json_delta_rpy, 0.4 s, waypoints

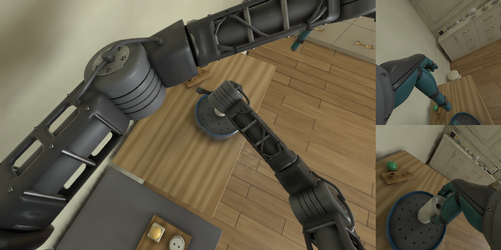R 601 -23 959, 0 0 -100, 97 -26 0, 51, tips 15 14 124, 24 80 125, 6 80 125, -10 43 56. L 680 -135 1270, 18 2 -98, -98 -5 -18, 96, tips 15 12 123, 21 -106 124, 4 -106 125, -13 -107 122. Base. Camera 213 16 1614, 35 10 -93, 29 -96 0

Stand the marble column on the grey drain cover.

{"right": {"position": {"x": 0.0, "y": 0.0, "z": -24.0}, "rotation": {"roll": -0.6, "pitch": 0.1, "yaw": 0.0}, "grip": 0.38, "thumb": {"thumb_x": 2.3, "thumb_y": 26.8, "thumb_z": -5.3}, "index": {"index_x": -1.4, "index_y": -14.4, "index_z": -2.1}, "middle": {"middle_x": -0.1, "middle_y": -12.6, "middle_z": -3.1}, "ring": {"ring_x": 0.0, "ring_y": -0.9, "ring_z": -0.1}}, "left": {"position": {"x": 0.7, "y": -0.2, "z": 0.5}, "rotation": {"roll": 0.0, "pitch": 0.1, "yaw": -0.1}}, "base": {"forward": -0.4, "left": 0.1, "turn_left": 0.0}}
